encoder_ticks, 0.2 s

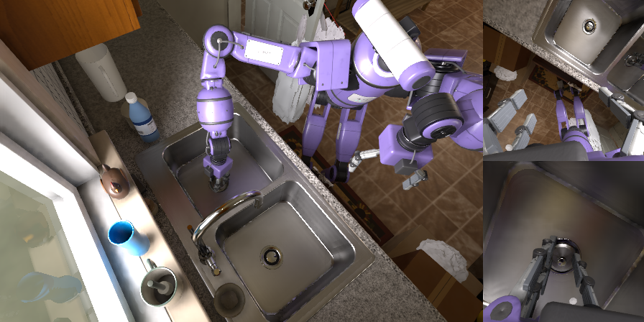R joints 71 114 -86 113 83 -37 57, 412 -521 38, 14 -8 -99, -50 -86 0, 40. L joints 148 53 -80 98 -58 98 -101, 487 -32 454, 0 0 -100, 0 -100 0, 128. Torso joints 391. Camera 868 -343 1108, -47 -7 -88, -18 98 1
2860,3341,1074,3337,2993,1624,2692,40,3731,2654,1142,3164,1390,3158,904,128,391

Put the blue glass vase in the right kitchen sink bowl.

2861,3366,1082,3359,2984,1627,2701,40,3731,2655,1143,3166,1391,3157,905,128,391
